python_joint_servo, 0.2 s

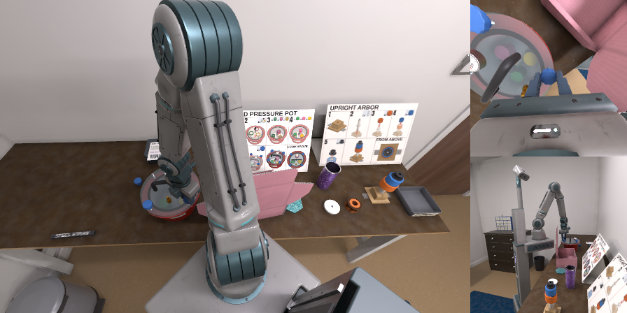R joints 35 21 26 146 -31 16 -78, 355 -50 157, 1 1 -100, -99 -14 -1, 31. Torso joints 592. Base. Head -47 50. Camera -8 94 821, 43 -47 -77, -73 -68 1
arm.servo_j([0.604, 0.360, 0.459, 2.551, -0.543, 0.287, -1.363])
arm.gripper.move(0.031)
torso.move(0.592)
base.move(0.000, 0.000, 0.000)
head.move(-0.819, 0.873)

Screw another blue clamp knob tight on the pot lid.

arm.servo_j([0.495, 0.348, 0.340, 2.545, -0.388, 0.272, -1.018])
arm.gripper.move(0.021)
